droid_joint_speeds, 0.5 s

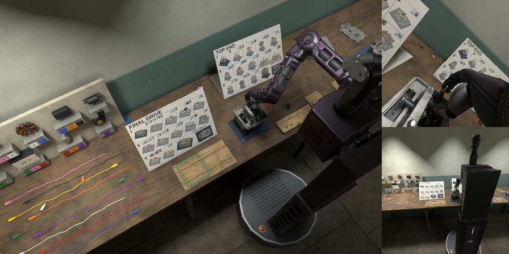R joints 93 7 -126 117 40 -78 131, 416 47 186, 1 3 -100, 100 -4 1, 34, tips 14 16 104, 20 63 105, 5 61 105, -8 36 47, -18 35 42. Torso joints 800. Base. Camera -154 648 1407, 44 -20 -88, -49 -87 -5

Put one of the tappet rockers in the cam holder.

[-0.01, 0.00, 0.00, 0.00, -0.01, 0.00, 0.00, 0.88, -0.003, 0.008, -0.002, 0.002, -0.008, 0.000, 0.001, -0.011, -0.002, 0.000, 0.000, 0.000, 0.000, 0.000, 0.000, 0.000, 0.000, 0.000, 0.000]
